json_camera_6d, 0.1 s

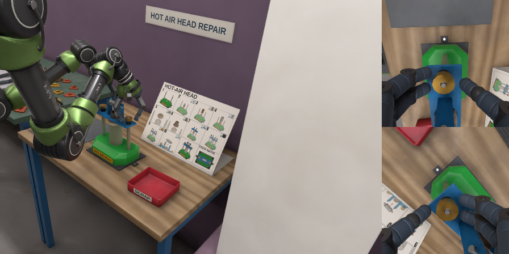R -237 -38 1106, -11 88 46, -96 3 -29, 36, tips 0 -27 146, 12 26 146, -12 26 146. L -361 -93 1182, -11 88 46, 69 -26 67, 36, tips 0 27 145, 12 -26 146, -12 -26 146. Base. Camera 706, 10 -88 -46
{"right": {"position": [-0.237, -0.038, 1.106], "rotation": [0.271, 0.468, -0.841, -0.957, 0.035, -0.289], "gripper": 0.036, "thumb": [0.000, -0.027, 0.146], "index": [0.012, 0.026, 0.146], "middle": [-0.012, 0.026, 0.146]}, "left": {"position": [-0.361, -0.093, 1.182], "rotation": [-0.712, -0.390, 0.584, 0.694, -0.264, 0.670], "gripper": 0.036, "thumb": [0.000, 0.027, 0.145], "index": [0.012, -0.026, 0.146], "middle": [-0.012, -0.026, 0.146]}, "base": [0.000, 0.000, 0.000]}

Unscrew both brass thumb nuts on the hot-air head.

{"right": {"position": [-0.237, -0.038, 1.106], "rotation": [0.271, 0.468, -0.841, -0.957, 0.035, -0.289], "gripper": 0.035, "thumb": [0.000, -0.025, 0.146], "index": [0.012, 0.025, 0.146], "middle": [-0.012, 0.025, 0.146]}, "left": {"position": [-0.361, -0.093, 1.182], "rotation": [-0.712, -0.390, 0.584, 0.694, -0.264, 0.670], "gripper": 0.035, "thumb": [0.000, 0.025, 0.145], "index": [0.012, -0.024, 0.146], "middle": [-0.012, -0.024, 0.146]}, "base": [0.000, 0.000, 0.000]}
